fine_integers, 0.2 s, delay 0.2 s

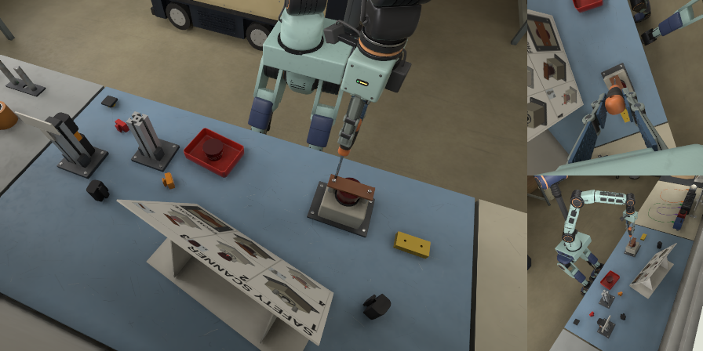R 487 239 1107, 0 0 -100, -99 15 0, 32. Base. Camera 922 234 1573, -49 -20 -84, -37 93 0
48741,23917,110699,-20467,23827,29,3151,0,0,0

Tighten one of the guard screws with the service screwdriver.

49000,23851,110751,-28610,12939,-96,40,5,-1,0
